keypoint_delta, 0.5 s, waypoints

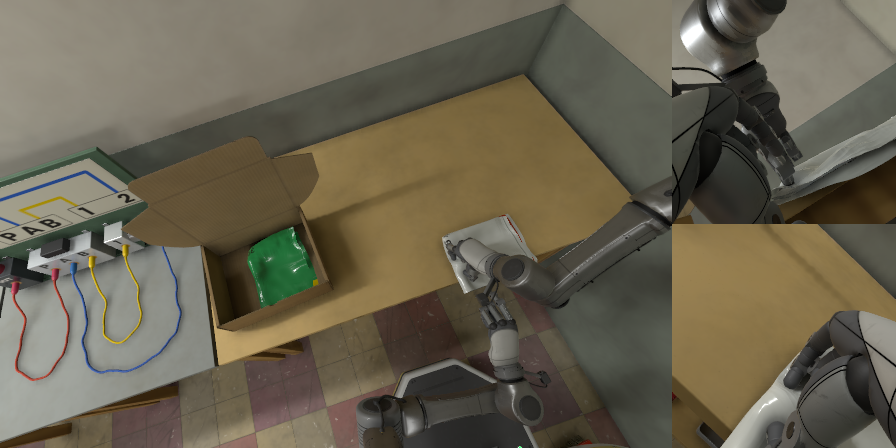R 243 864 251, -1 100 1, -49 -1 87, 19, tips 16 25 122, 17 75 123, 6 47 81, -11 44 72. L 300 866 144, -15 47 87, 7 88 -47, 43, tips 12 -11 131, 16 -91 132, 7 -47 80, -11 -44 71. Base. Camera 1693, -11 90 42, 99 12 0

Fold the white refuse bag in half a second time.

R501506500499500500499500500t500499500i500500500m500500499r500500499 L500500500500504498499496502t500500500i500500500m500500500r500500500 B500500500
